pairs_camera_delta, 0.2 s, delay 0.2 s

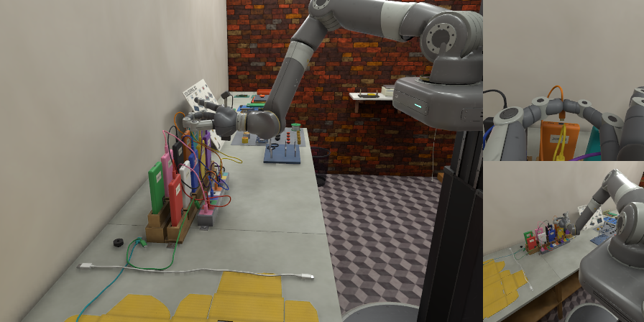R -185 -138 1238, -99 -7 13, 15 -42 90, 0, tips 0 -13 158, 30 124 158, 0 7 160, -30 126 156. Base. Camera 1338, -1 -94 -34

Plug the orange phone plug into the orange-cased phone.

position x=-1 y=+9 z=+4 rotation rx=-0.2 ry=+0.0 rz=+0.0 thumb thumb_x=+0 thumb_y=+5 thumb_z=-3 index index_x=+0 index_y=+3 index_z=-3 middle middle_x=+0 middle_y=-9 middle_z=-5 ring ring_x=+0 ring_y=+0 ring_z=+0
